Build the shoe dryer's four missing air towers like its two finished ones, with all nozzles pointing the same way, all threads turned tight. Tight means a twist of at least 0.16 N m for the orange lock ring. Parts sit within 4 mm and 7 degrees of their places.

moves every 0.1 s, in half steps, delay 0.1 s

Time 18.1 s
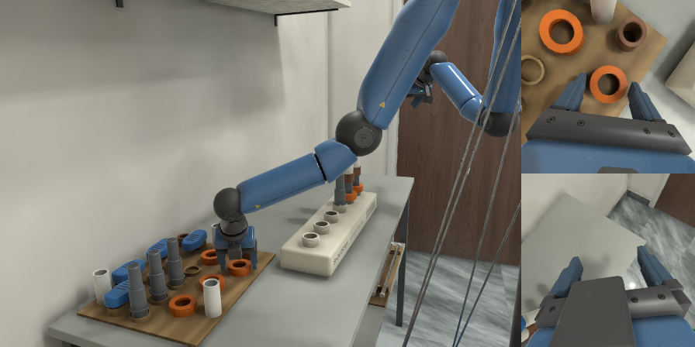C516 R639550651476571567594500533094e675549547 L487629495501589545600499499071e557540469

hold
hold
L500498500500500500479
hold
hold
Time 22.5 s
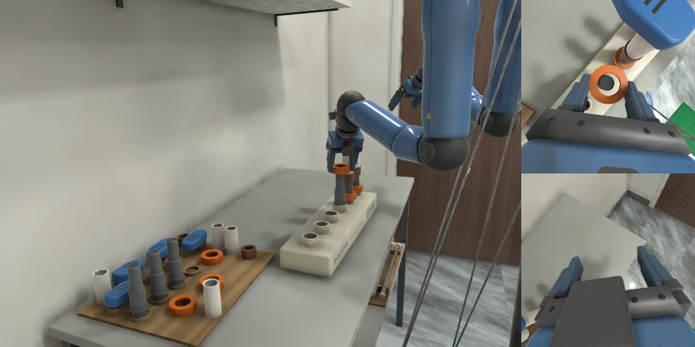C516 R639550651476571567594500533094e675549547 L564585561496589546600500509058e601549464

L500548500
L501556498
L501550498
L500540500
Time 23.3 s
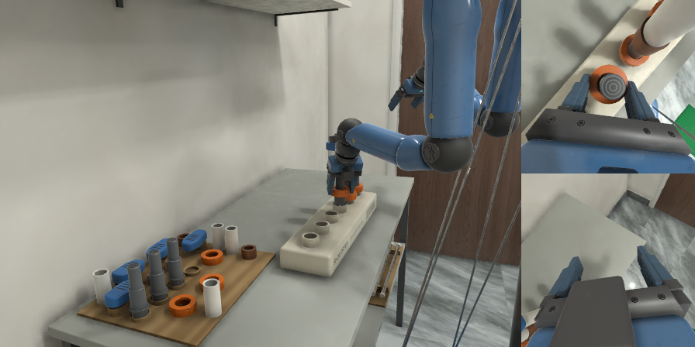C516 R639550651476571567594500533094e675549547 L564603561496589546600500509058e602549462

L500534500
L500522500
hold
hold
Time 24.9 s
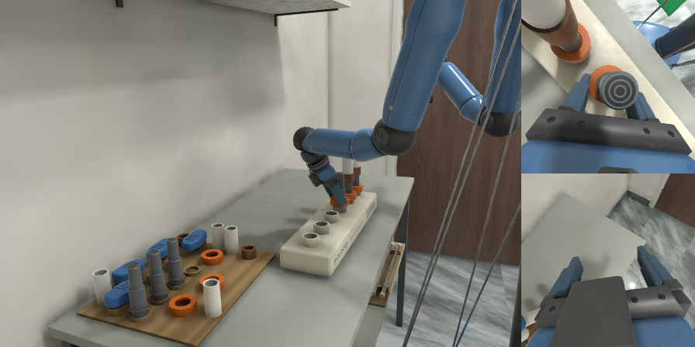C516 R639550651476571567594500533094e675549547 L564611561546589505512500401058e583546491

L500504500500598500512
L500502500500556500500
hold
L500502500
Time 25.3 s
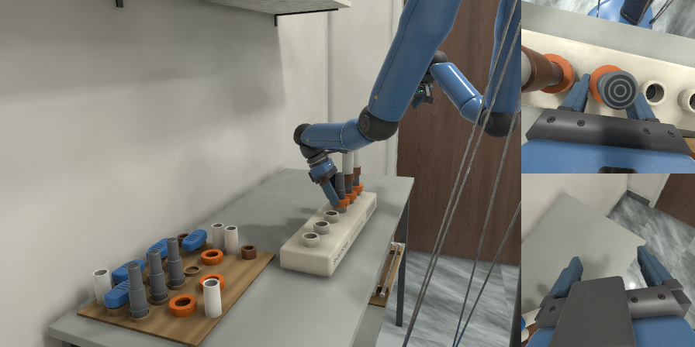C516 R639550651476571567594500533094e675549547 L564611561542588480457500410058e577540506

hold
hold
L500498500502486501500
L500498500501442503500
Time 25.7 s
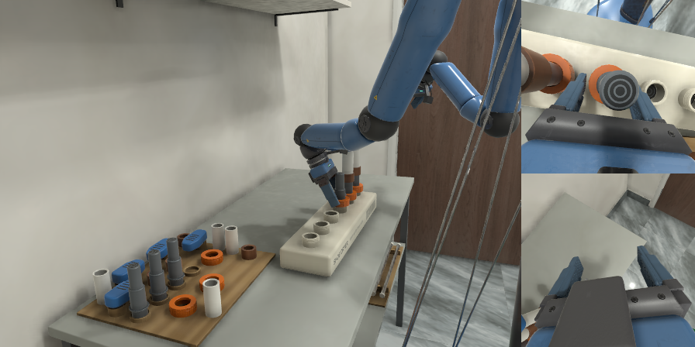C516 R639550651477571567594500533094e675549547 L564611561542589481458500409070e577540506

L498498499499402502500
L497498496500386500500
L500500496500384500500
L504500497500384500500
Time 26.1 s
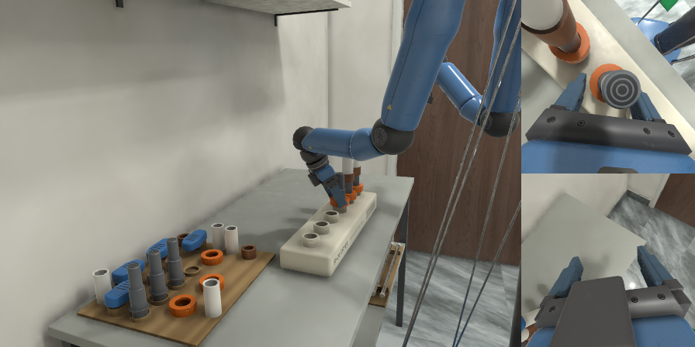C516 R639550651476571567594500533094e675549547 L563611561543589513529500404070e582545492

L503500499500386500500
L503500499500390500500
L503500499500396500500
L503500499502406501500
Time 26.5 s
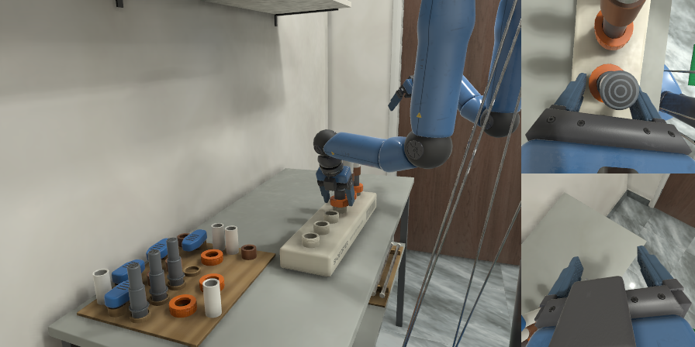C516 R639550651476571567594500533094e675549547 L564611561523589539586500450070e596549473

L500500500503416499500
L500500500501426498485
L500500500500454500500
L502500501500482500500
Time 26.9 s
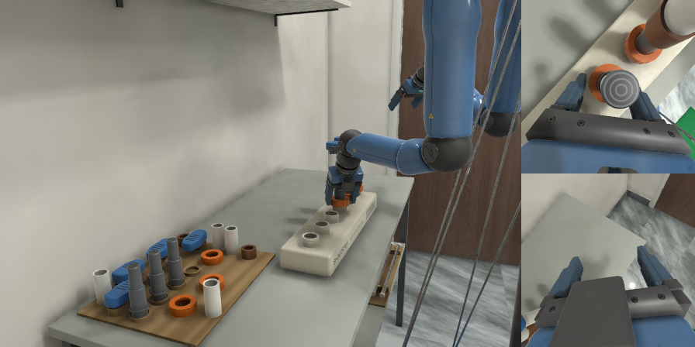C516 R639550651476571567594500533094e675549547 L564611561493589545599500516069e601549463

hold
L500500500500506500500
L499500502500536500500
L499500502500564500496
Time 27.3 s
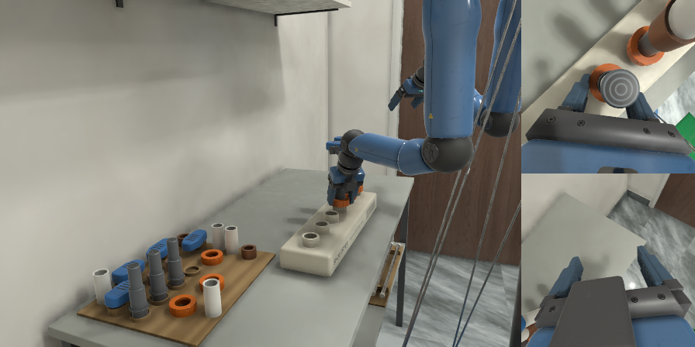C516 R639550651476571567594500533094e675549547 L564611560493589545599500515058e601549462

L499500502500580500500
L499500502500590500500
L499502502500598500500
L499502502500606500500
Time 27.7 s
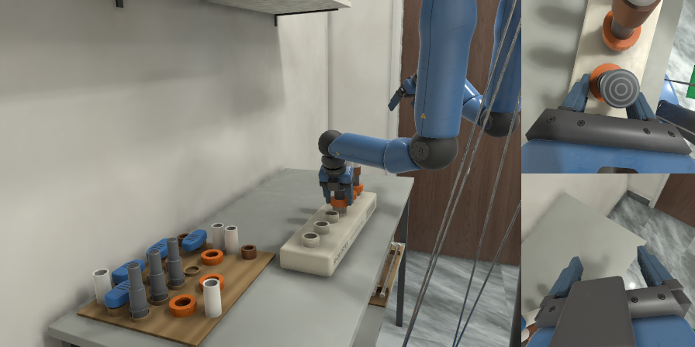C516 R639550651477571567594500533094e675549547 L563611561521589540589500453058e598549470

L499502502500614500500
L501502503500616500500
L501502503500616500500
L503502504500616500500
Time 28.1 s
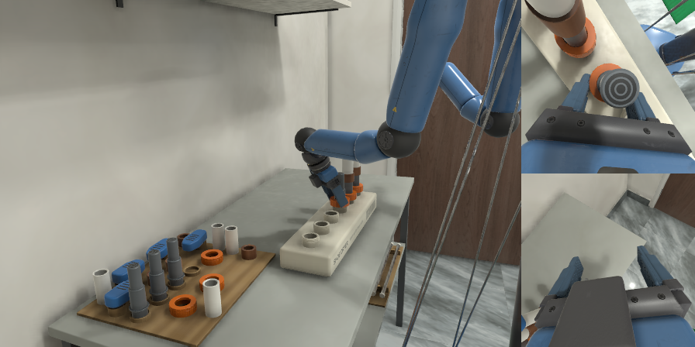C516 R639550651477571567594500533094e675549547 L563611561544589510523500403058e584547488

L503500504500614500512
L502500501500576500500
L502500501500530500500
hold
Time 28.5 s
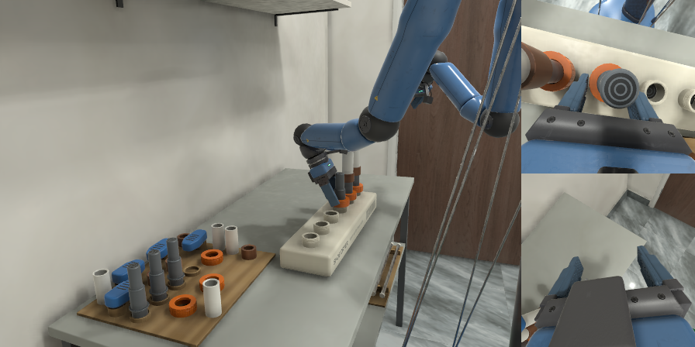C516 R639550651477571567594500533094e675549547 L563611562541589481457500410069e578540505

L501498498500496500500
L499500497500460500500
L499502497500414500500
L500502496500388500500
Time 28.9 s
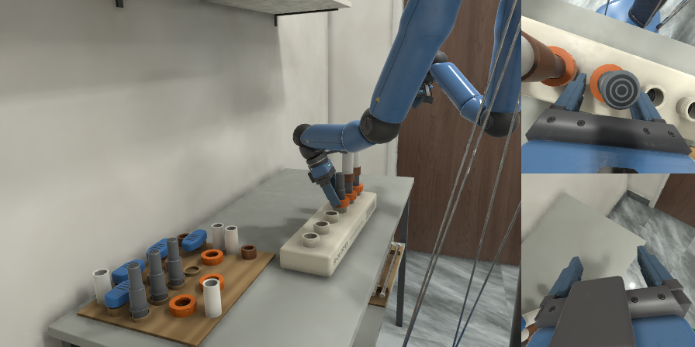C516 R639550651476571567594500533094e675549547 L563611562544589489477500403070e578541503

L502498496500384500500
L502498496500384500500
L503500499500384500500
L503500499500388500500
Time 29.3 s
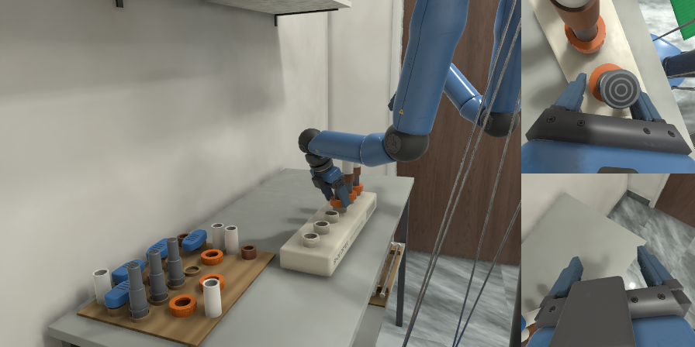C516 R639550651476571567594500533094e675549547 L563611561536589527560500420070e588548484

L503500499500394500500
L503500499501402498500
L502500501501412498500
L500500500500418500485
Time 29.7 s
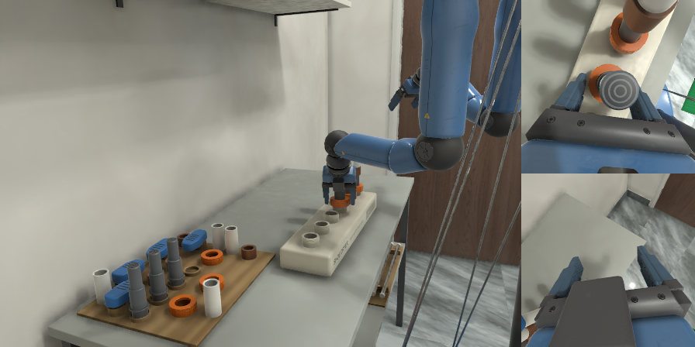C516 R639550651476571567594500533094e675549547 L564611561511589544597500477070e599549467

L501500498502442501500
L501500498502474501500
L500500500
hold
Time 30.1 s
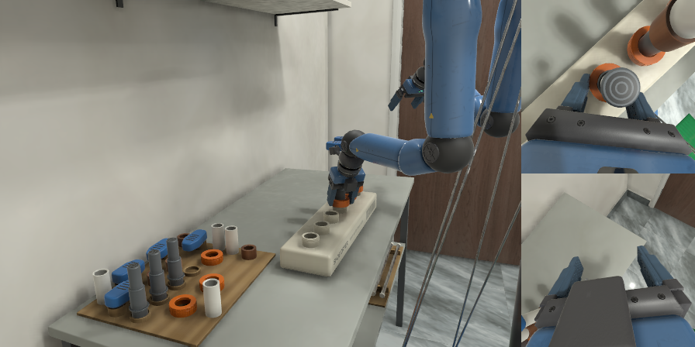C516 R639550651476571567594500533094e675549547 L564611560491589545598500520059e602549461

L499500502498522499500
L499500502498554499496
L499500502500574500500
L499502502500586500500
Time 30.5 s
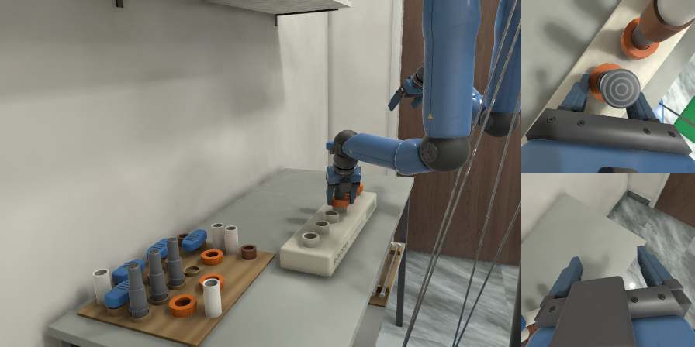C516 R639550651476571567594500533094e675549547 L564611560503589545600500494059e601549464

L498502504500596500500
L498502504501604498500
L500502504501610498500
L500502504500616500500
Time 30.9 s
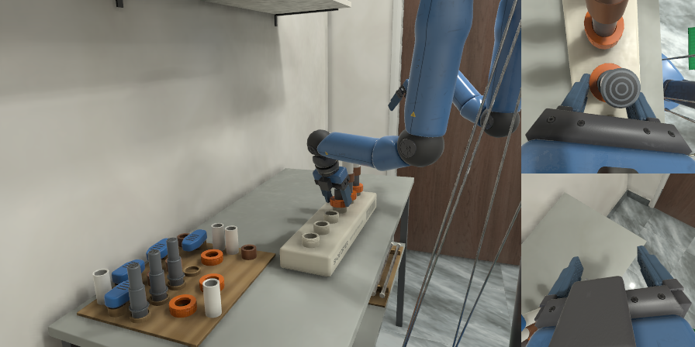C516 R639550651476571567594500533094e675549547 L563611561533589531569500428059e593549476

L501502503500618500500
L503502504500616500500
L503502504500616500500
L503500504501594498511
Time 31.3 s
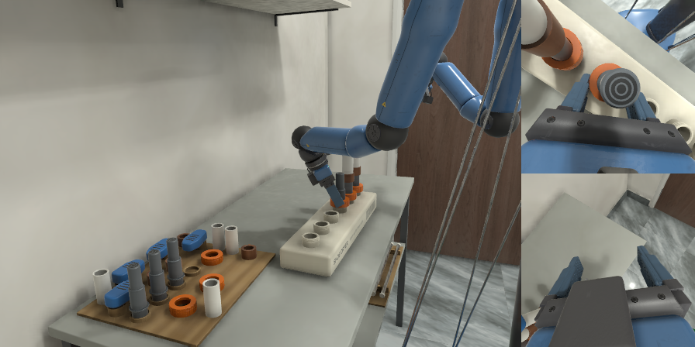C516 R639550651477571567594500533094e675549547 L563611561545589494488500401059e580544496

L502500501501548498500
hold
hold
L501500498500500500500
